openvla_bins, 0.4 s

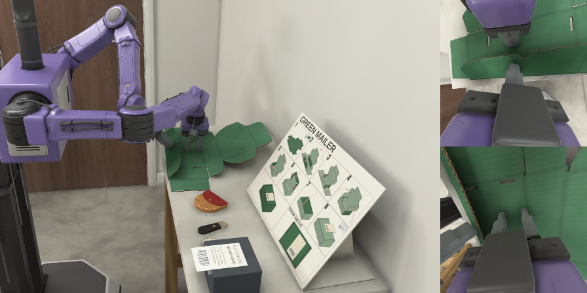R -98 3 1537, -8 77 63, 98 -4 18, 35. L -187 -9 1511, 52 61 60, -9 73 -67, 0. Base. Camera 1606, 6 -89 -46

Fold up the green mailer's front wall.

128 128 128 128 128 128 96 95 107 115 126 126 131 0 128 128 128
